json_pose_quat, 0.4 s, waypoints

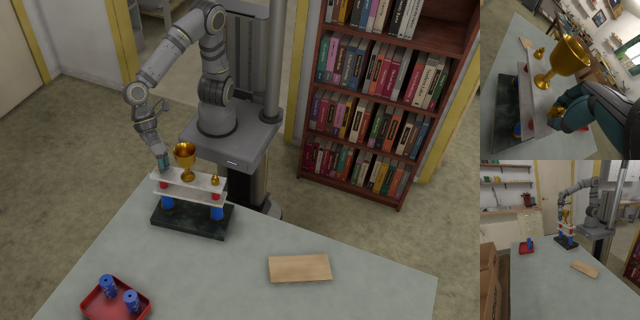R 411 3 1024, 0 0 -100, 63 78 0, 17, tips 12 22 104, 18 53 105, 4 52 105. Base. Camera 1100 560 1954, -63 -28 -73, -41 91 0
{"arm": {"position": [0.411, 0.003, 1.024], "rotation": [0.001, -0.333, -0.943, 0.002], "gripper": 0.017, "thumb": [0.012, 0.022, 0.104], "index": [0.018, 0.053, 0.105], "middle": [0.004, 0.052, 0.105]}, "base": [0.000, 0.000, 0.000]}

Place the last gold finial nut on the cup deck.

{"arm": {"position": [0.411, 0.002, 1.022], "rotation": [0.002, -0.334, -0.943, 0.001], "gripper": 0.001, "thumb": [0.014, 0.036, 0.101], "index": [0.017, 0.041, 0.102], "middle": [0.004, 0.050, 0.105]}}
